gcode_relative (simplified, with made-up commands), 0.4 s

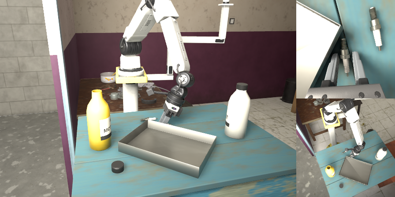R 508 97 16, -1 -42 -91, -100 2 0, 25. Camera 1285 -56 405, -93 12 -34, 12 99 1

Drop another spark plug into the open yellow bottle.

G91 G1 X0.0 Y-0.4 Z-0.4 A0.0 B0.0 C0.0 S0.0
